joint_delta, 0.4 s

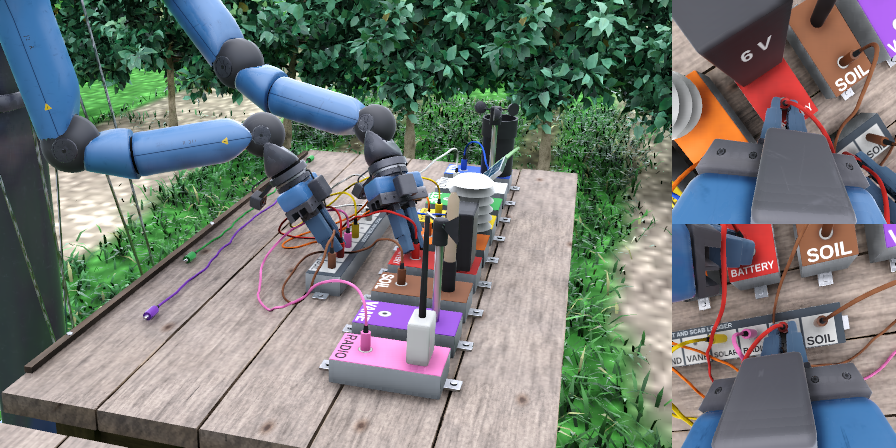R joints -19 7 93 -12 -67 21, 587 -81 57, 57 1 -82, 0 -100 0, 13. L joints -17 38 44 19 -52 -34, 714 -37 57, 42 -39 -82, -69 -73 0, 12. Torso joints 736. Base. Camera 971 -1377 582, -27 90 -34, 96 29 1

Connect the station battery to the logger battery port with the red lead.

R500500506500495493511 L500499510497487501512 B500500500
